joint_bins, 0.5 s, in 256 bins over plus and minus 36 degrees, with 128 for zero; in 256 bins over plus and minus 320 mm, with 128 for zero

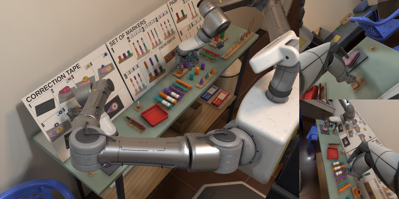R joints 84 72 -59 128 -92 64 -146, 451 -106 215, 0 0 -100, 70 71 0, 7, tips 16 33 134, 17 67 135, 7 47 80, -11 43 71. L joints 80 63 -84 103 120 -103 -133, 521 310 39, -3 1 -100, 99 -15 -3, 46, tips 12 -8 134, 16 -94 135, 7 -47 80, -11 -43 71. Torso joints 593. Base. Camera -103 799 1123, 44 -53 -72, -77 -64 0

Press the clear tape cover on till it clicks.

128 129 128 129 128 128 129 18 128 128 128 128 128 128 128 128 128 128 128 128 138 135 135 134 139 117 133 113 128 128 128 128 128 128 128 128 128 128 128 128 128 128 128 128
